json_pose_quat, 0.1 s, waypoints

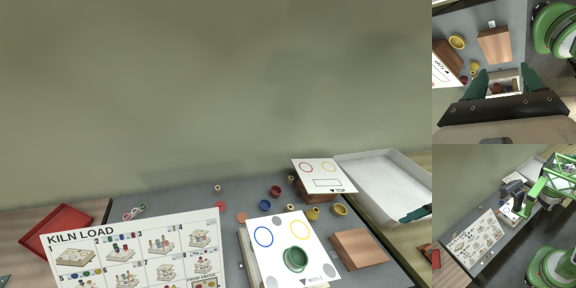R 500 -436 981, 6 34 -94, -99 16 0, 69. Base. Camera 522 168 1476, 71 -23 -67, -31 -95 0
{"arm": {"position": [0.500, -0.436, 0.981], "rotation": [0.133, -0.639, 0.749, 0.113], "gripper": 0.069}, "base": [0.000, 0.000, 0.000]}

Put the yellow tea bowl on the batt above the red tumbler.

{"arm": {"position": [0.500, -0.435, 0.982], "rotation": [0.133, -0.643, 0.745, 0.114]}, "base": [-0.004, -0.017, 0.000]}
